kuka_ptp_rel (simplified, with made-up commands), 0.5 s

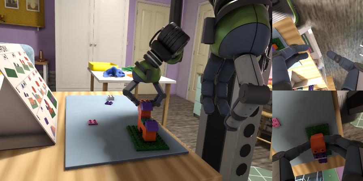R joints -60 5 97 -40 -92 -114, 375 100 95, -2 -9 -100, -97 23 0, 26, tips 0 -21 127, 12 21 129, -12 23 129. L joints 33 -3 123 -19 -84 -153, 416 471 191, 1 1 -100, 43 90 1, 43, tips 0 31 129, 12 -30 131, -12 -30 130. Torso joints 651. Base. Camera 617 661 278, -35 -91 -21, -94 34 7

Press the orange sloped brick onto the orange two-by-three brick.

R: PTP_REL {A1 0.03, A2 -0.50, A3 1.05, A4 0.37, A5 0.28, A6 0.23}
R: GRIP(34.3)
R: SET_thumb({thumb_x 0.0, thumb_y -11.3, thumb_z 3.0})
R: SET_index({index_x 0.0, index_y 8.6, index_z 2.0})
R: SET_middle({middle_x 0.0, middle_y 8.9, middle_z 1.8})
L: PTP_REL {A1 0.05, A2 -0.14, A3 0.14, A4 0.04, A5 0.05, A6 -0.02}
